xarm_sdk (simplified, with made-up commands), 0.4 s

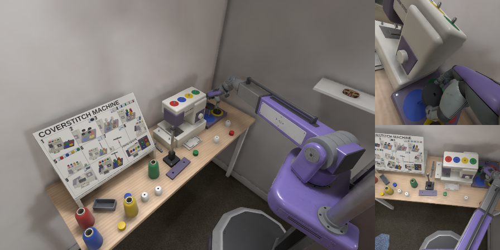R 691 -291 144, 0 0 -100, 95 32 -1, 52, tips 15 12 122, 24 78 123, 6 80 123, -8 29 64, -17 31 56. Base. Camera 203 705 921, 41 -63 -66, -79 -61 8
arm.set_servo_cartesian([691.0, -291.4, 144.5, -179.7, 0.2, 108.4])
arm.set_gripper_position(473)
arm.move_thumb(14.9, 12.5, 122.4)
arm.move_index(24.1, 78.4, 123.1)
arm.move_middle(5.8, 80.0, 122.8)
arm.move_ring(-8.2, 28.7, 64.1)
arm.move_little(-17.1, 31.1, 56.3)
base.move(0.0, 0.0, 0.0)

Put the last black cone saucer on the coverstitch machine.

arm.set_servo_cartesian([690.3, -292.0, 121.0, -179.6, 0.2, 108.3])
arm.set_gripper_position(337)
arm.move_thumb(15.4, 22.3, 120.4)
arm.move_index(23.5, 71.5, 122.3)
arm.move_middle(5.8, 73.7, 121.7)
arm.move_ring(-8.7, 28.9, 62.5)
arm.move_little(-16.2, 30.8, 57.8)
base.move(0.0, 0.1, 0.0)
